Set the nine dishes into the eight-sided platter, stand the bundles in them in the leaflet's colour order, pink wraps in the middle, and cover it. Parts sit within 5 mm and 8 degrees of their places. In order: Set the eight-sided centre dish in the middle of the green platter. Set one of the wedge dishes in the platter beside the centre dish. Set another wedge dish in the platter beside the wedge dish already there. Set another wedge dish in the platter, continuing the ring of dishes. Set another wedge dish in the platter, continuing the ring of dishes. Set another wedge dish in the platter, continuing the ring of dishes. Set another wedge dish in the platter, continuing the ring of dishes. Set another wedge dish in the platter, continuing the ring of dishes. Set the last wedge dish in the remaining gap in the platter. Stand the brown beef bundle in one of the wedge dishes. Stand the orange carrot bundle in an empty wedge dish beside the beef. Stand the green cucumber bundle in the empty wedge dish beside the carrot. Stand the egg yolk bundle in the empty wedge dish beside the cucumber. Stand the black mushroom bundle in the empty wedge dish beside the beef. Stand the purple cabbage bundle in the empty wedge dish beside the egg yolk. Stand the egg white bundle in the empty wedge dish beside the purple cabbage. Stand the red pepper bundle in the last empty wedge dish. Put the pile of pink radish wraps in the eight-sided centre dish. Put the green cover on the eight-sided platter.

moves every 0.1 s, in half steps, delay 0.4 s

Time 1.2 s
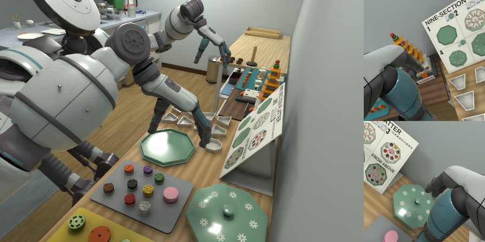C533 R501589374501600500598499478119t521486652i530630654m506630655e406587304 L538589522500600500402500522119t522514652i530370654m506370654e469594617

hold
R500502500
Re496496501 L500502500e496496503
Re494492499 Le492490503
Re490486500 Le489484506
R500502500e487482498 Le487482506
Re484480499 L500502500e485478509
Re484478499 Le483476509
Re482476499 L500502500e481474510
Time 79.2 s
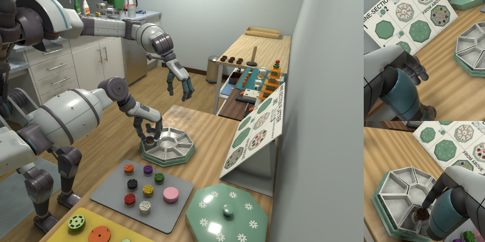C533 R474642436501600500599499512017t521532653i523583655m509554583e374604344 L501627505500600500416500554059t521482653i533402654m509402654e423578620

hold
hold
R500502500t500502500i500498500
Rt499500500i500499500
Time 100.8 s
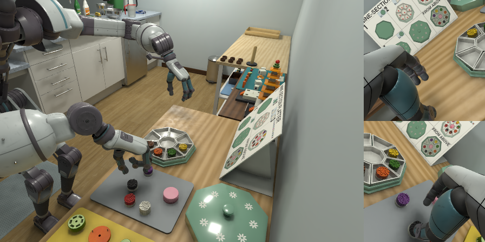C533 R466640385503600500599497513028t521525653i522592655m508554593e340592322 L501626505500600500416500554059t521482653i533402654m509402654e423578620

R500500500
R500502500
R502516499
R502530499t500501500i500498500
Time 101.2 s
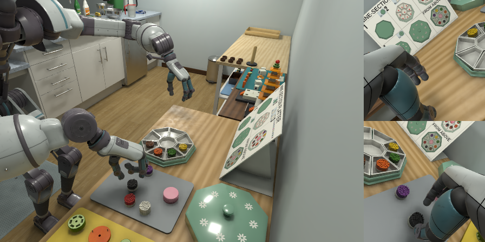C533 R465642384502600500599498513028t521525653i522592655m508554593e339592321 L501627505500600500416500554059t521482653i533402654m509402654e423578620

R501538497t500504500i500495500
R499534498500502500500i500495500
R499520498t500504500i500495500
R500508500t500503500i501495500
Rt500503500i501495500
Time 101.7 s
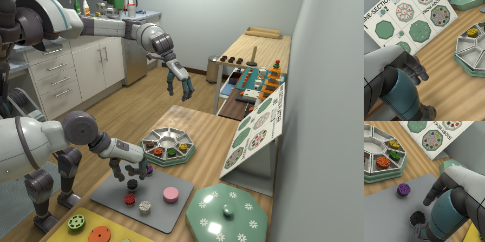C533 R465645384502600500599498513027t521525653i522591655m508554593e339593322 L501627505500600500416500554059t521482653i533402654m509402654e423578620

Rt500503500i501495500
Rt500499500i500499500
Rt500503500i500496499m500500498
Rm500499496
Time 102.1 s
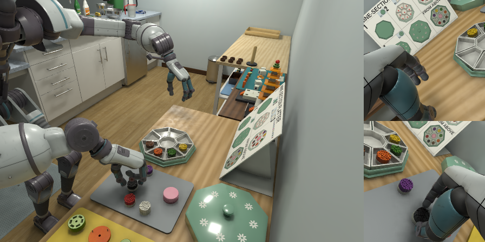C533 R465650383502600500599498512019t522530653i523585655m508554593e338595322 L501627505500600500416500554059t521482653i533402654m509402654e423578620

Rt500505499i500495499
R500496500t500505499m500500496
R500480500i501495499m500500496
R501460504m500500496
R503446520m500500496
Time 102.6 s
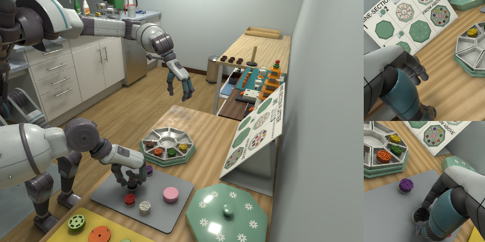C533 R465650383502600500599498512018t521530653i523583655m508554591e338595322 L501627505500600500416500554059t521482653i533402654m509402654e423578620

R507442542
R511460575
R515480601
R516494618
